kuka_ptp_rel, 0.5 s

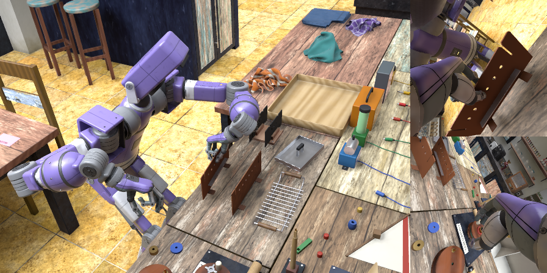R joints 112 104 -53 122 106 -64 -24, 421 -380 243, 28 -16 -95, 75 65 11, 42, tips 15 18 125, 24 75 126, 6 75 125, -10 40 66. L joints 120 26 -79 89 129 -107 -124, 416 33 131, -9 -32 -94, 98 -19 -3, 0, tips 18 -40 124, 25 -55 127, 2 -49 125, -9 -33 67. Torso joints 322. Base. Camera 1077 -996 1153, -45 66 -60, 85 51 -8

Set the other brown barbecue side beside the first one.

R: PTP_REL {A1 -0.08, A2 0.06, A3 -0.17, A4 0.11, A5 -0.08, A6 0.19, A7 0.00}
R: GRIP(42.0)
L: PTP_REL {A1 -2.24, A2 0.50, A3 -0.53, A4 0.82, A5 -2.12, A6 0.43, A7 -2.00}
SET_torso({t1 1.1})
